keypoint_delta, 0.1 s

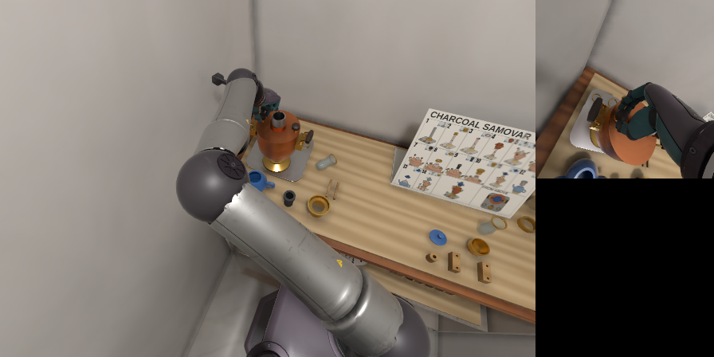R -17 605 607, 1 100 0, 49 0 87, 20, tips 15 29 124, 24 64 125, 6 63 125, -10 42 57, -22 42 51. Base. Camera 858, 0 86 51, 100 0 0

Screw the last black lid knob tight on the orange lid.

R500499500504500494496500508t500497500i500503500m500503500r501500500l500499501 B500500500
